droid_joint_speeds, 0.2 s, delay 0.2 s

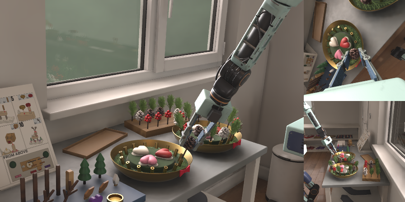R joints -87 33 -45 139 -44 -5 139, 374 236 125, 45 4 -89, -60 -72 -34, 33. Torso joints 352. Base. Camera -306 1209 596, 63 -72 -28, -74 -67 6

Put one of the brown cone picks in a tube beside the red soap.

[0.01, 0.03, 0.00, 0.00, 0.01, -0.03, 0.00, 0.78, 0.000, 0.000, 0.000, 0.00]
